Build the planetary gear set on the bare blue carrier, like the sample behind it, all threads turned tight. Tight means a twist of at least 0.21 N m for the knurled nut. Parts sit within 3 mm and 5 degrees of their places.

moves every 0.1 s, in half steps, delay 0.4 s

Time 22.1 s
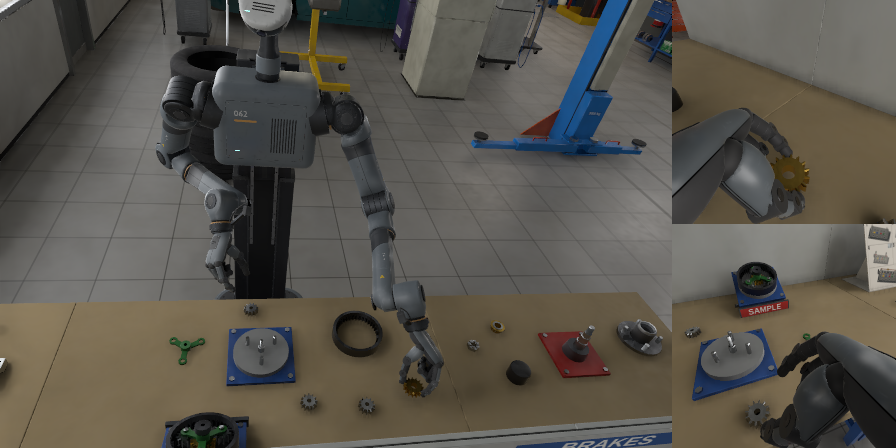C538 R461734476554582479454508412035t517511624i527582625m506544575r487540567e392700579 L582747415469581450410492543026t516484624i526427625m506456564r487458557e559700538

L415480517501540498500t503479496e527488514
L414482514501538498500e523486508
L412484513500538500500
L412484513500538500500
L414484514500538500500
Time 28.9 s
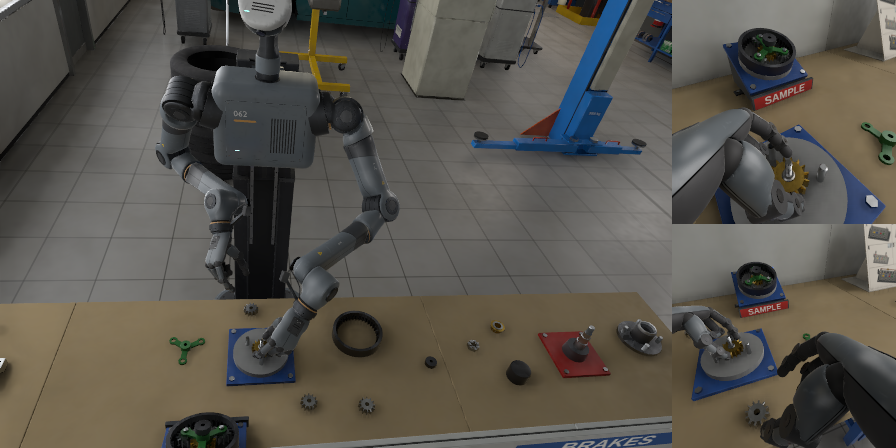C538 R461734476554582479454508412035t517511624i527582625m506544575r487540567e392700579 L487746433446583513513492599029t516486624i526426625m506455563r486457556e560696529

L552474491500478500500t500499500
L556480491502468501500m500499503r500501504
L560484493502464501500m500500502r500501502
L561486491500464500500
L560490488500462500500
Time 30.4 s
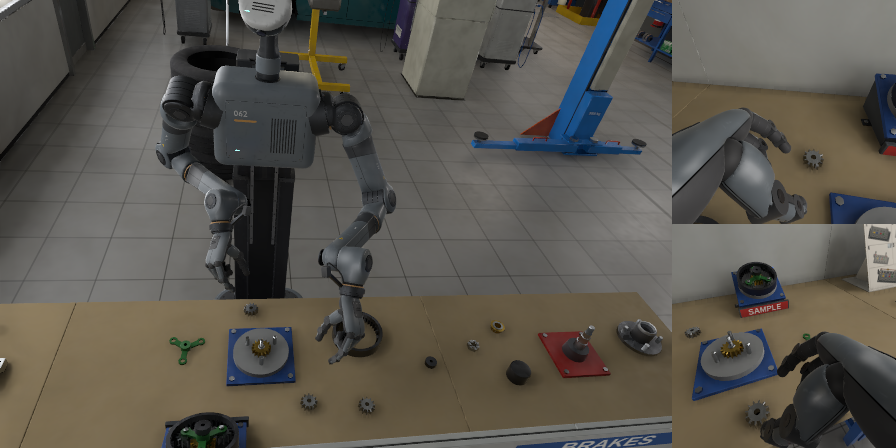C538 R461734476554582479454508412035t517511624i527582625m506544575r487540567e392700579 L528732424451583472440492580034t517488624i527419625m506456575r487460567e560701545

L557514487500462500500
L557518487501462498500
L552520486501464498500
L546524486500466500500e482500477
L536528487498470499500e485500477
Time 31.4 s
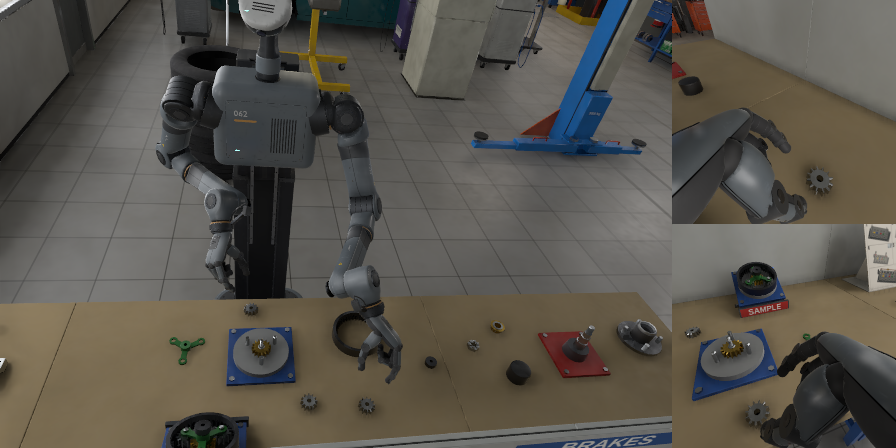C538 R461734476554582479454508412035t517511624i527582625m506544575r487540567e392700579 L558740416479583448404492526034t517488624i527419625m506456575r487460567e550704538

hold
L493508483499492502500t500501500
L484518465499484502500
L479526458500480500500
L481532463501480498500
L485532472500486500500
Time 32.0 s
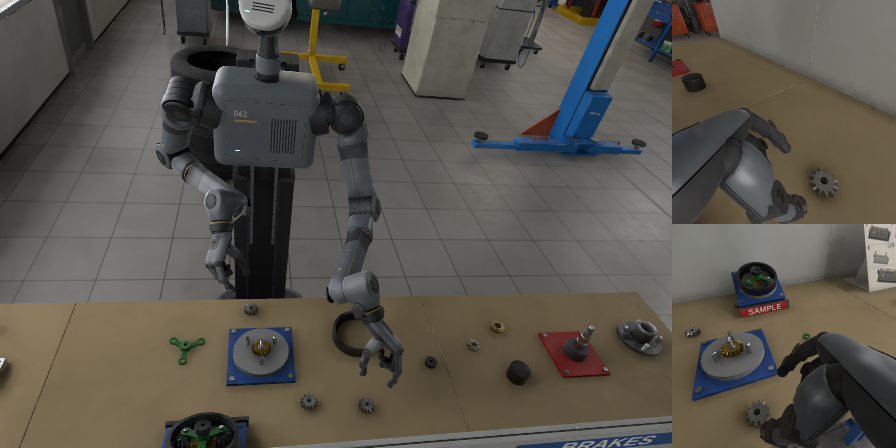C538 R461734476554582479454508412035t517511624i527582625m506544575r487540567e392700579 L559743416481583448403492524034t517488624i527419625m506456575r487460567e549704537

L490530481500492500500
L497524489500496500500
L498518495
L499508497
hold
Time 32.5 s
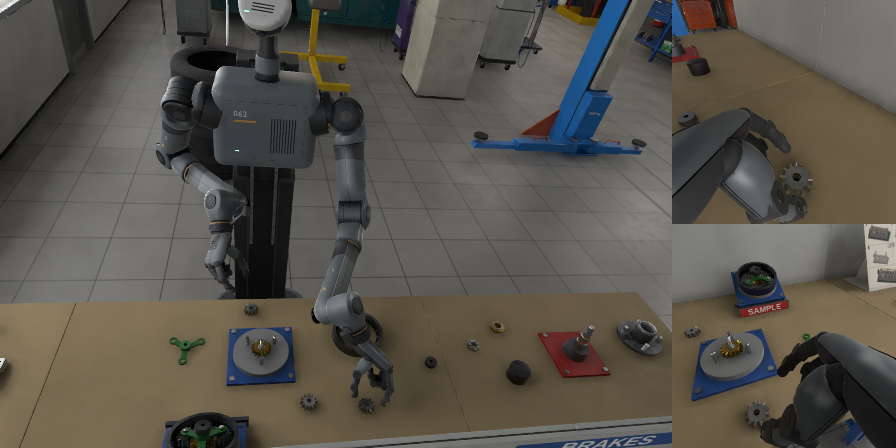C538 R461734476554582479454508412035t517511624i527582625m506544575r487540567e392700579 L555751406488583446401492509035t517489624i527419625m506456575r487460567e540702524

hold
L502504501t500497500i500503500
Lt500492500i499508500
L500502500t500488500i499512500
Lt500489500i499512500
Lt500490500i499506500
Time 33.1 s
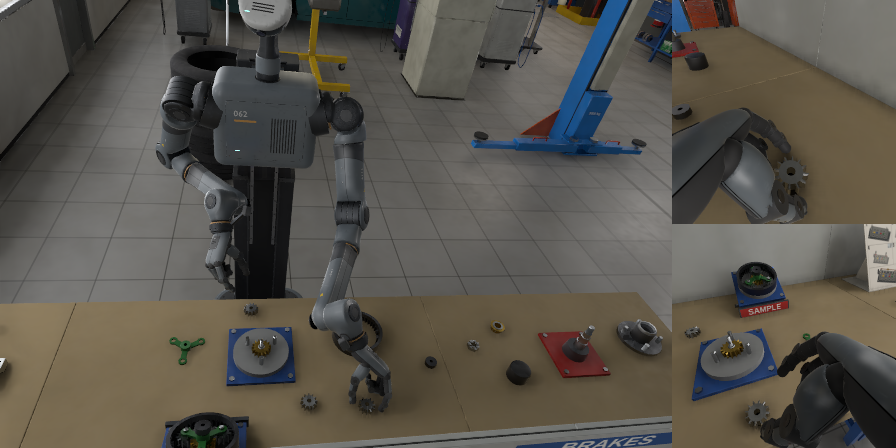C538 R461734476554582479454508412035t517511624i527582625m506544575r487540567e392700579 L554754405489583445401492507035t517489624i527419625m506456575r487460567e538701522

Lt501500499i500503499
Lt501495498i499509497m500500498r500500498
Lt502490498i499515496m500500497r500500497
Lt501493499i500508498
L500500500t501494499i500505499m500500497r500500497
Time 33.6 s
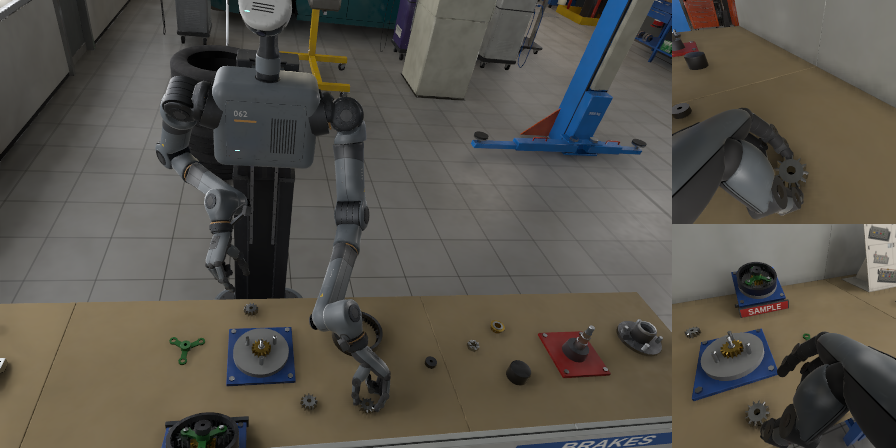C538 R461734476554582479454508412035t517511624i527582625m506544575r487540567e392700579 L554754405489583445401492507020t516479624i526429626m506456575r487460567e538701522

L500498500m500500497r500500497
L495486502m500500497
L487474504m500500497r500500497
L470466509e505504512
L452462514500502500500t501493499i500506499m500500497r500499497e511502513
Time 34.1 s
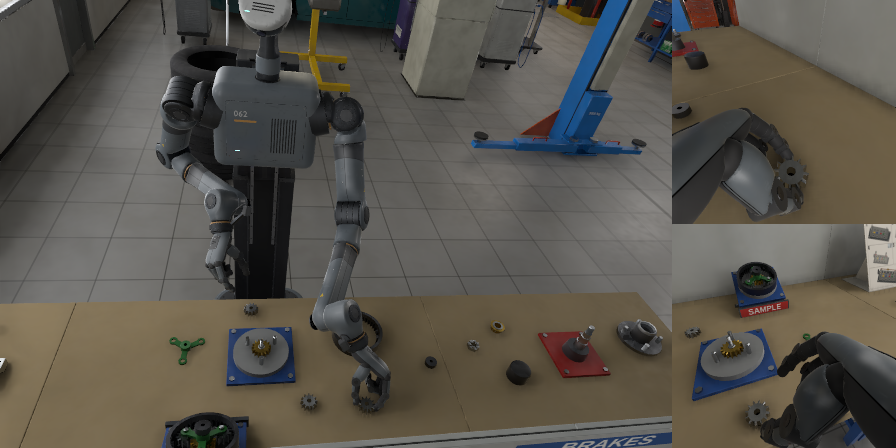C538 R461734476554582479454508412035t517511624i527582625m506544575r487540567e392700579 L554755405489583446401492507020t517480623i525432625m506456572r487460563e538701522

L431462520500506500500t501492499i500508498m500500497e503506515
L416466524500508500500t501490499i499510498m500500497e491510518
L407472528500510500500t501489498i499511497m500499498r500499499e497508514
L401476530501512498500t502487498i499512497m500499498e494506511
L401482530503512499500t502486497i499514496r500499499e493504505
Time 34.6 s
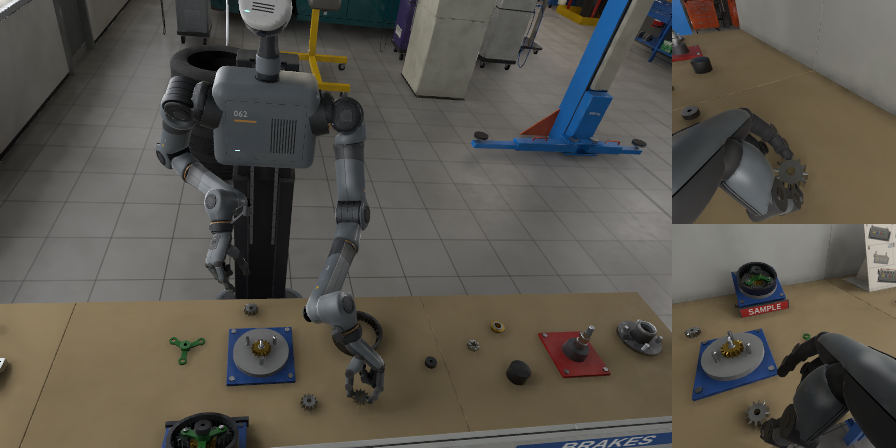C538 R461734476554582479454508412035t517511624i527582625m506544575r487540567e392700579 L548748406489583445401492508020t516480623i526431625m506456567r487460559e539702524

L399484529502512501500r500499499e492502498
L402486528502510501500t503484497i499515496e495498493
L402490528502510501500i499516496e492496489
L410494525500510500500e489496487
L418496523500510500500e493494483
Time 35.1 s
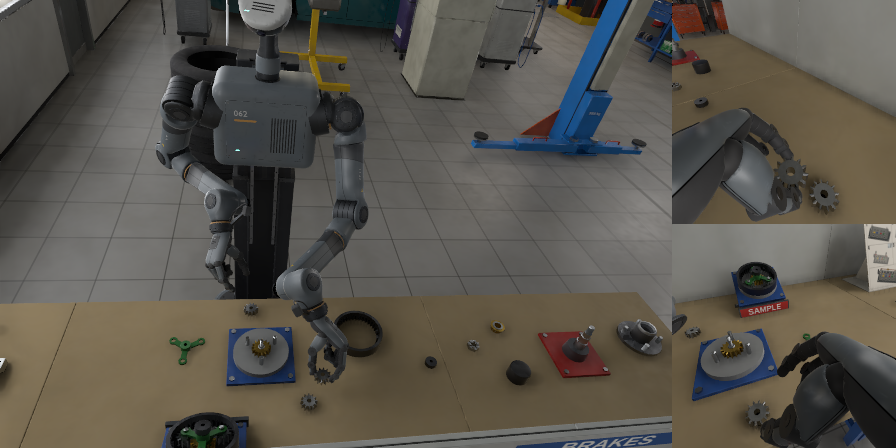C538 R461734476554582479454508412035t517511624i527582625m506544575r487540567e392700579 L523741414484584447402493517019t516479623i525432625m506455563r487458557e538704527

L433500520e489496486
L449504516t504483497i499517495e480500492
L462508512
L476510508
hold
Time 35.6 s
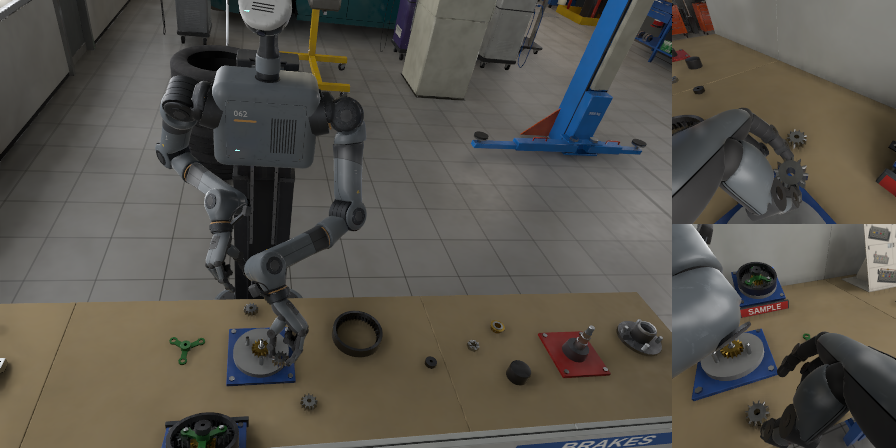C538 R461734476554582479454508412035t517511624i527582625m506544575r487540567e392700579 L497738421480584449404493526018t515478623i525433625m506455563r486457556e536703524

hold
hold
L499500502500504500500
L497502505500510500500
L497506505500510500500
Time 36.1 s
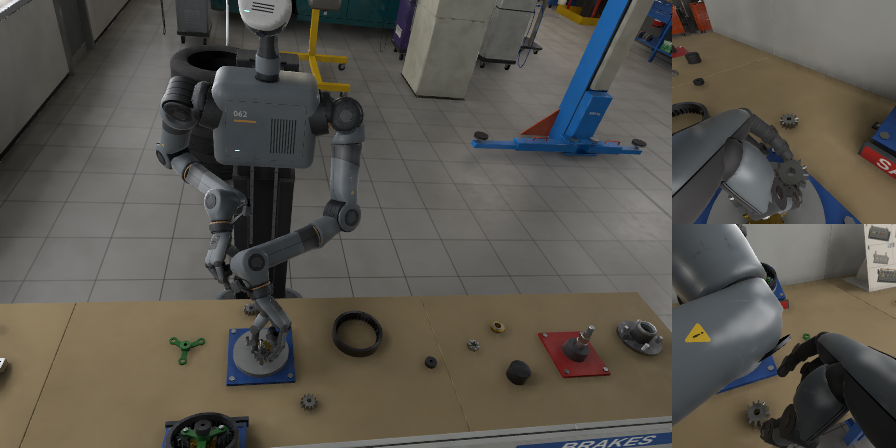C538 R461734476554582479454508412035t517511624i527582625m506544575r487540567e392700579 L488740424480584450404493527018t516478624i525433625m506455563r486457556e531703523

L499510502
L500510500
L500510500
L500510500
L500508500
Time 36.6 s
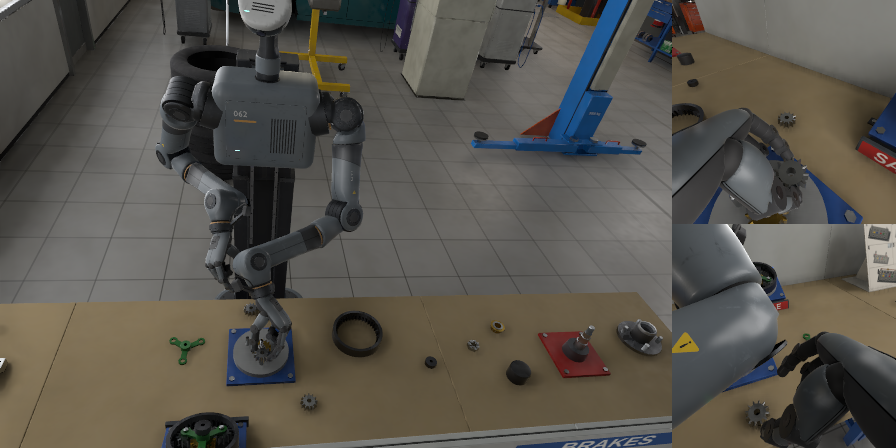C538 R461734476554582479454508412035t517511624i527582625m506544575r487540567e392700579 L488741425477584451405492531018t516478624i525433625m506455563r486457556e533703524

L500508500
L499510502
L501510503
L502510501
L500510500
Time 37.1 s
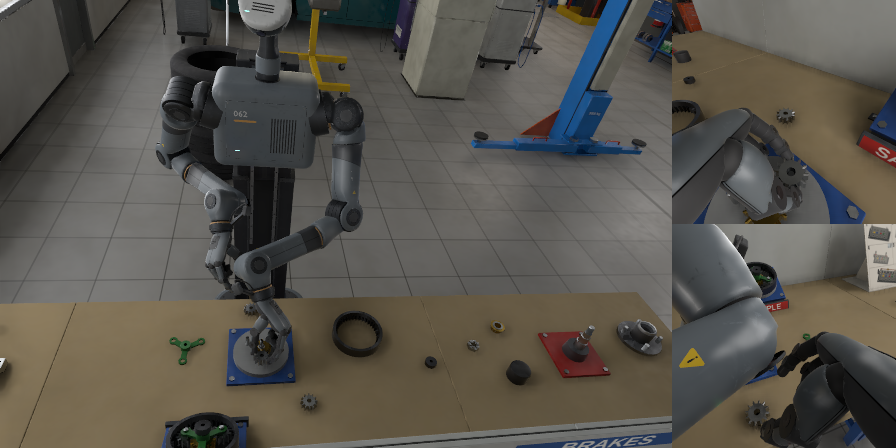C538 R461734476554582479454508412035t517511624i527582625m506544575r487540567e392700579 L488744425477584451406492532018t516478624i525433625m506455563r486457556e533704525

L499508502
L500508500
L500510500
L499508502
L501504503
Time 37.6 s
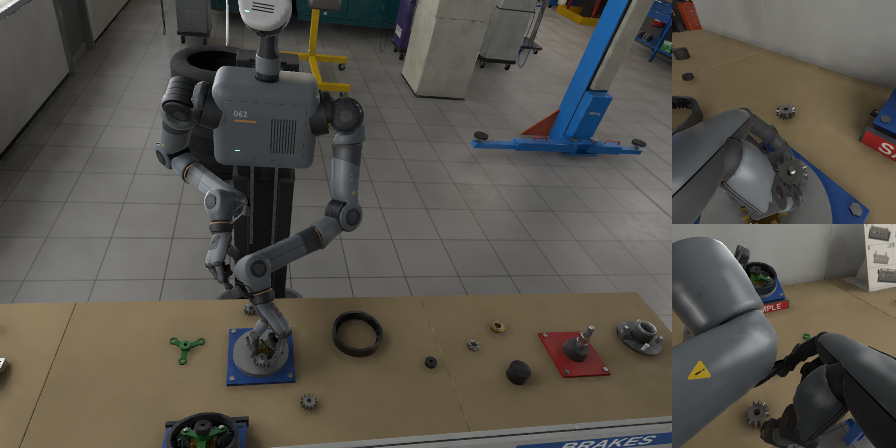C538 R461734476554582479454508412035t517511624i527582625m506544575r487540567e392700579 L488747425477584451405492532018t516478624i525433625m506455563r486457556e532704525

hold
hold
L500500500
Lt500482496
hold
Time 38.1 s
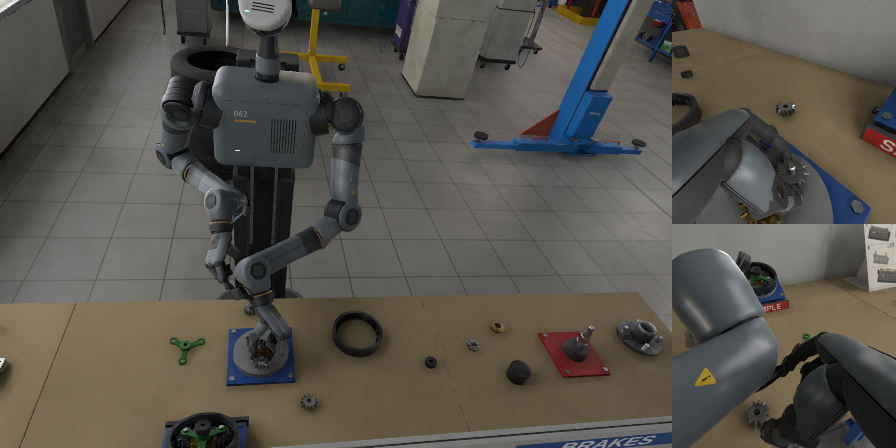C538 R461734476554582479454508412035t517511624i527582625m506544575r487540567e392700579 L488748425477584451405492532018t518479624i525432625m506455563r486457556e532704525

hold
R509516496500506500500 Lt500485497i499515496
R517534489500510500500 Lt500494499i499506499
R523548485500514500500 Lt500501500i500499500
R526556484500518500500e545514492 Lt500501500
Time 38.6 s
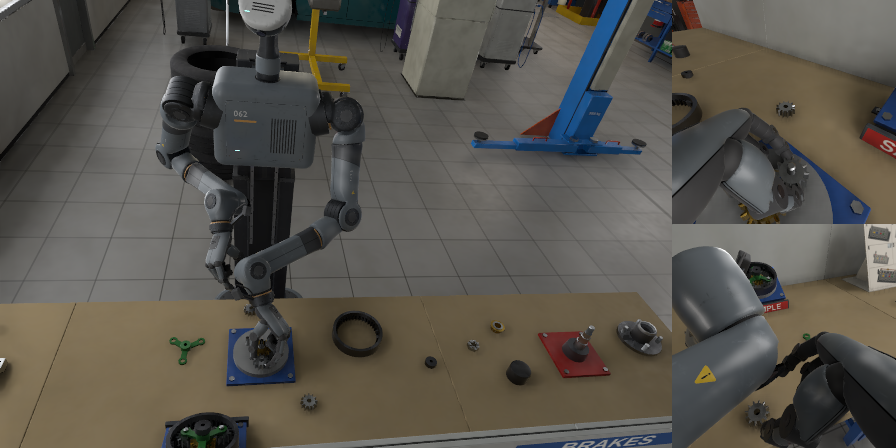C538 R461734476554582479454508412035t517511624i527582625m506544575r487540567e392700579 L488748425477584451405492532018t518479624i525432625m506455563r486457556e532704525

R525554486501518498500e529516479 Lt500502500i500499500
R522548489501514498500e512516472 Lt499502500i500498500
R515542492500508500500e506512476 Lt499504500i500495500m500500501
R512534495e504506484 Lt498506499i501491499m500501505r500501505
R509526496e498504486 Lt498506499i501494499m500502507r500503506
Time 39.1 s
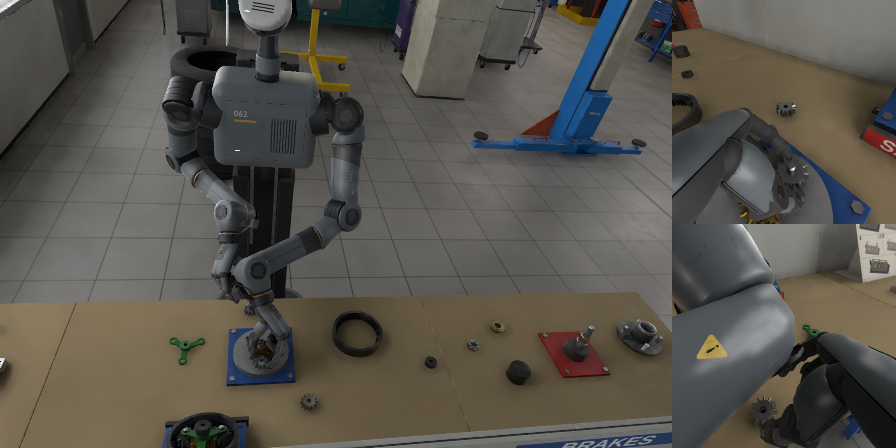C538 R465744473551582474445508417035t517511624i527582625m506544575r487540567e400703578 L488748425477584451405492532021t518481624i526430626m506455563r486457556e532704525

R504518497e492504485 Lm500501508r500502507
Re491504491 Lt499501500m500500506r500501505
R500502500 Lt500499500m500499504r500500504
Lt500497500
Lt500497500i500501500m500500502
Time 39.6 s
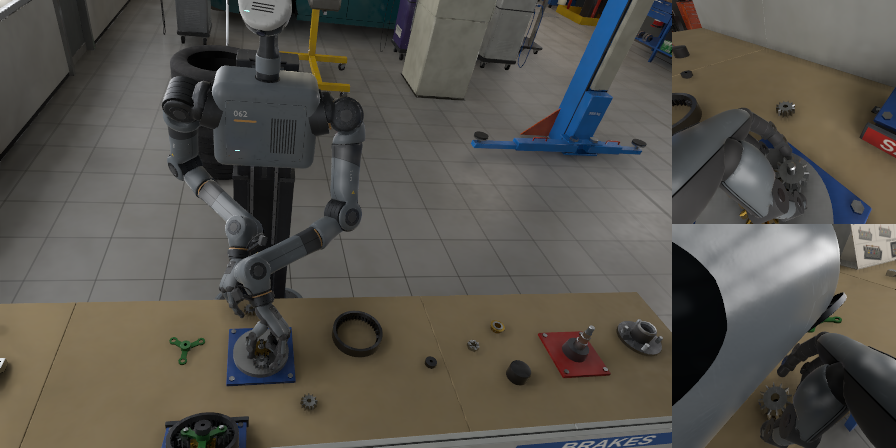C538 R469755471550581470439508421035t517511624i527582625m506544575r487540567e403705572 L488749425477584451405492532031t517487623i526423625m506456568r487459560e532704525

Rt500504500i500497500 Lm500500501r500500501
R500502500t500509500i499492500 Lt500498500
Rt500512500i499488500 Lt500498500
Rt500511500i499488500
Rt500510500i500495500 Lt500498500
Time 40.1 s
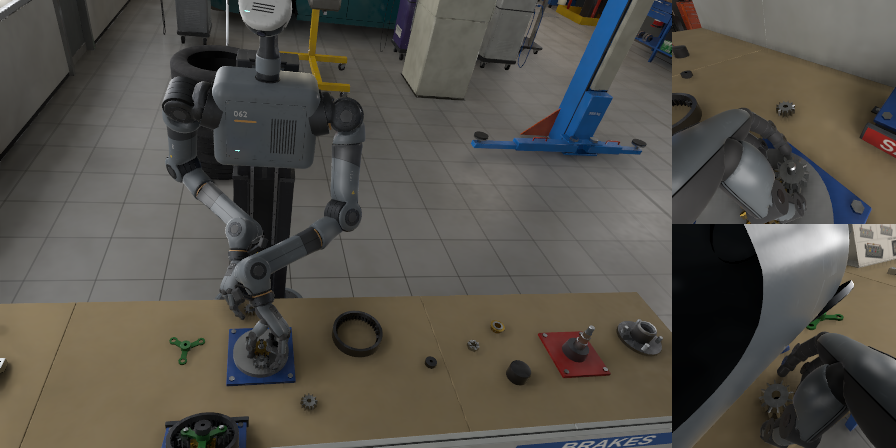C538 R469756470550581470439508421035t517511624i527582625m506544575r487540567e402706571 L488748425477584451406492532030t517486623i526423625m506456575r487460566e532704525

Rt500499500i500499500
Rt500505498i500494498m500500498r500500499
Rt500510497i499487497m500500497r500500497
R501502498t500515497i499485496m500500497
Rt500515497m500500497r500500497 Lt499498501
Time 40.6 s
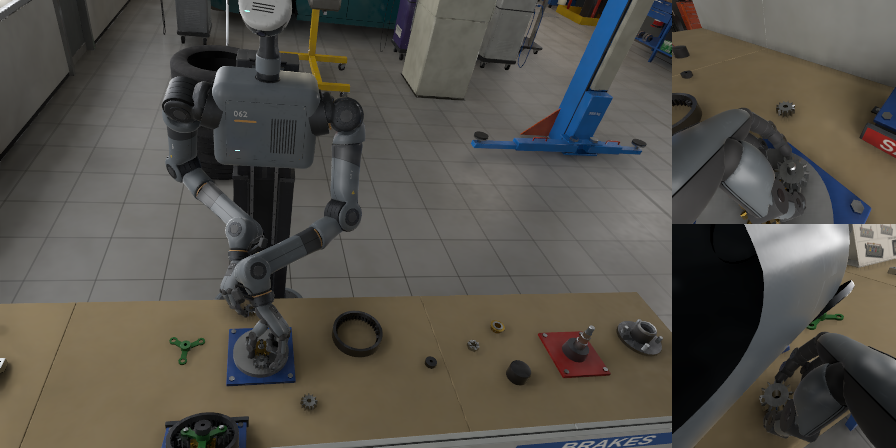C538 R469756471550581470439508421020t517521624i526571625m506544575r487540567e402706571 L488748425477584451406492532029t517485623i526423625m506456575r487460567e532704525

Rt501516497i499486496m500500497r500500497
Rm500500497r500500497
Rm500500497r500500497
Rm500500497r500500497 L502494501
R500500500 L502486501
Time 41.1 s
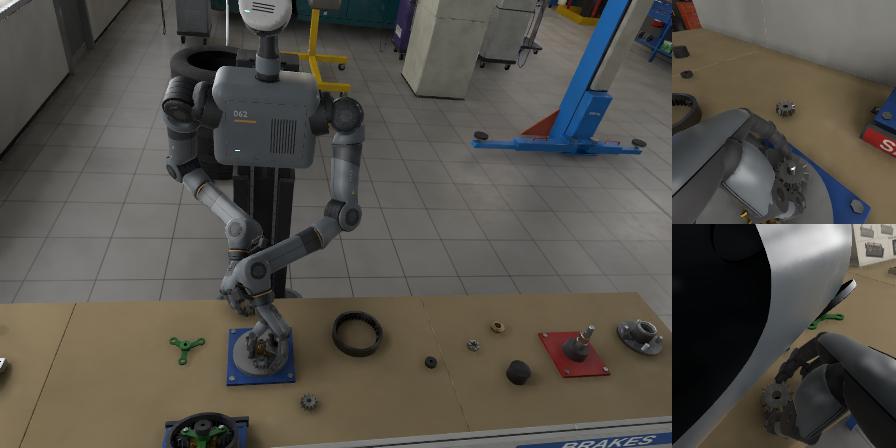C538 R470756470550581470439508421019t517521623i525568624m506544571r487540563e402706570 L488748425477584451406492532028t517485624i526423625m506456575r487460567e532704525

R499488497m500500497r500501498 L507470499t500499499
R500472491 L518454496
R504456475t503514497i499488497m500500497r500501498 L543444491499504502500t500501499
R505448460t503509499i499493499m500501498r500501498e500512457 L571444485495510504500e563492513
R507448438501502503500t503510498i499491498e498518427 L592462480494514503500e578488518
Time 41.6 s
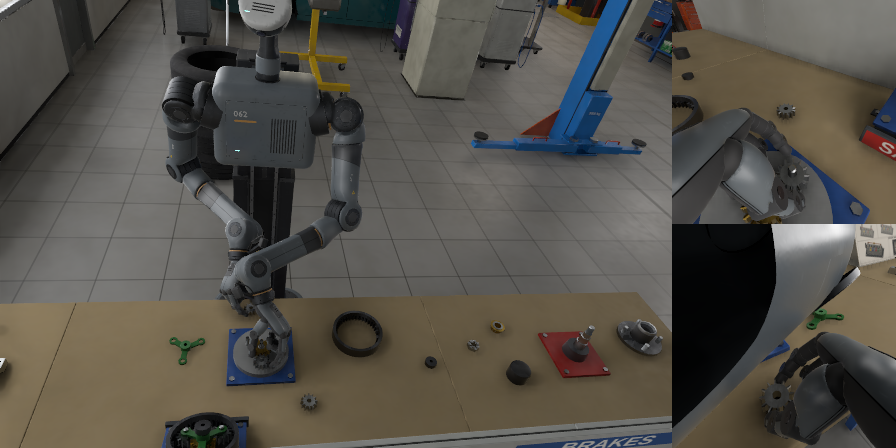C538 R469756470550582470439508421019t516521623i525568624m506544567r487540559e402706570 L488746425477584451405492532027t517483624i526423625m506456575r487460567e532704525

R508452419t503512498i499489497r500501499e500518405 L603480475494514503500e578486523
R509462412502502501500t503513497i499486496e504514401 L605500471494512503500e570484525
R508474419t503515497i499485496e511508413 L598518472494512503500e561482525
R508486432500502500500i499485496e507502425 L579532478495512502500
R506494445e497498433 L557540482495508502500
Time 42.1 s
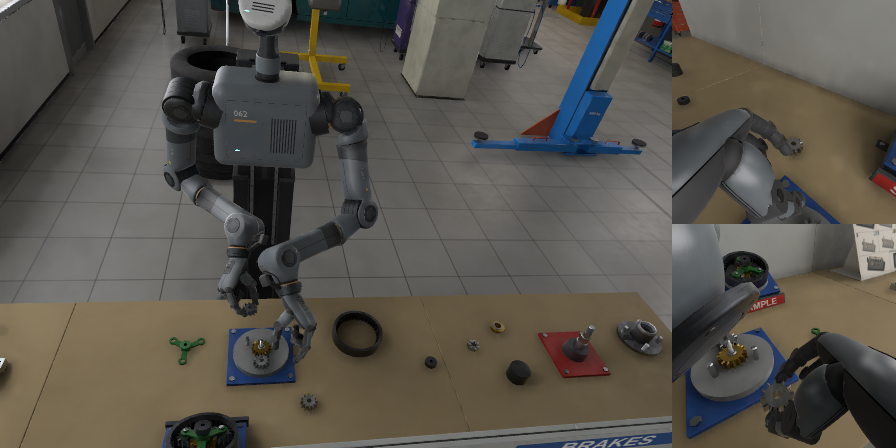C538 R471744459549582470438508422019t516521623i526569625m506545564r487542556e402709562 L505734421471582450408491539028t516484623i526423625m506456575r487460567e544702528

R501502462e496496455 L532538487496504503500
R500508478e500498478 L512530490499502502500
R500508491 L502516496500502500500
hold
hold
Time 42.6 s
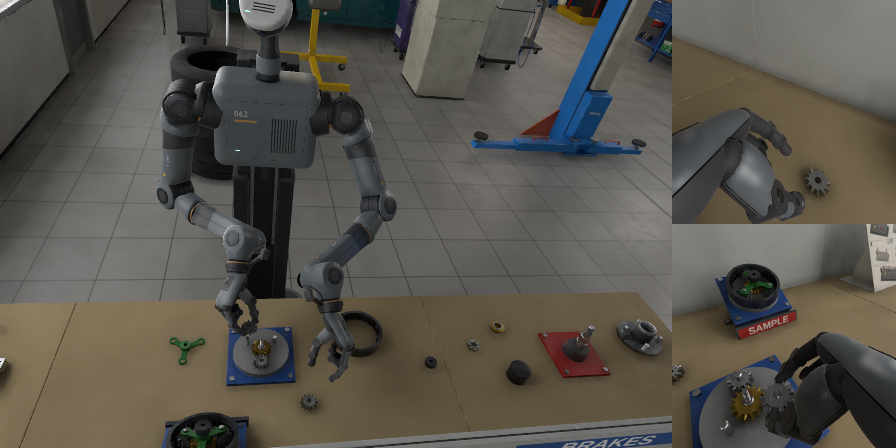C538 R473739440548582470437508423019t516522623i525568625m506545564r486543556e404710539 L526741415464579450413491548028t516484623i526423625m506456575r487460567e558699533

hold
hold
R498504499500502500500
R496506500
R496508500500504500500
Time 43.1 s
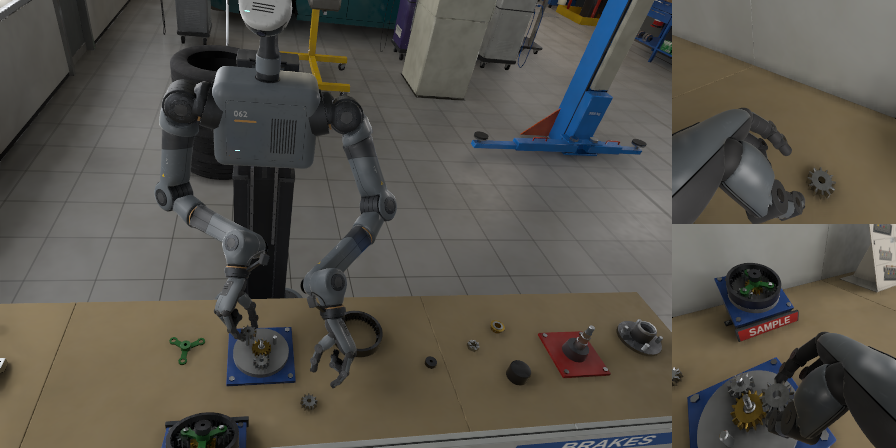C538 R473740438548582469437508423019t516522623i525568625m506545564r486543556e404710536 L527744414463578450414491549028t516484623i526423625m506456575r487460567e558699533

R497508501
R500508500500502500500
R500508500
R500510500
R499512502
R499510502
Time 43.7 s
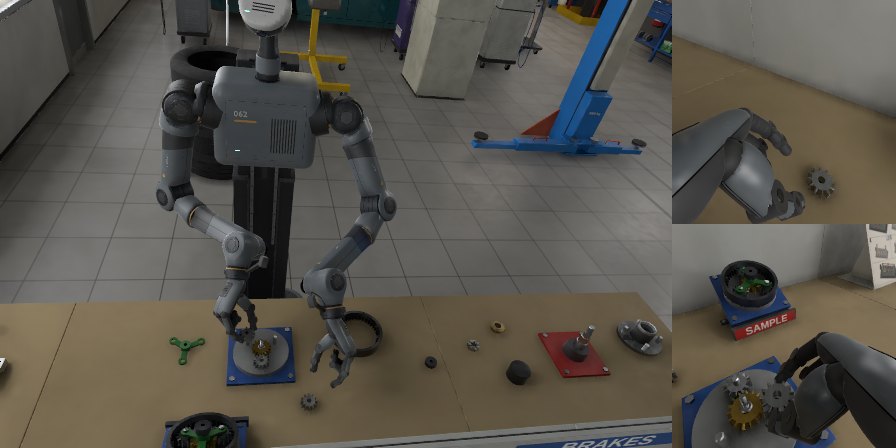C538 R472742437547582468435508424019t516522623i525568625m506545564r486543556e404710537 L527744414463578450414491549028t516484623i526423625m506456575r487460567e558699533

R499510502
R499510502
R499510502
R499510502
R499510502
